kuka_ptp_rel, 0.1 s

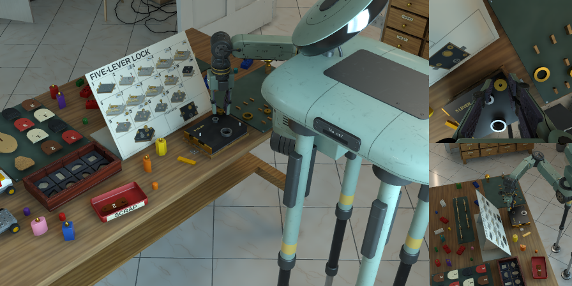R joints 75 101 -78 122 -74 94 80, 613 -87 868, 0 0 -100, -54 -84 0, 31. Torso joints 581. Base. Camera -488 1015 1960, 56 -54 -63, -70 -71 0

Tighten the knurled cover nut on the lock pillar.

PTP_REL {A1 -0.22, A2 -1.02, A3 0.60, A4 0.03, A5 -0.56, A6 1.04, A7 -11.54}
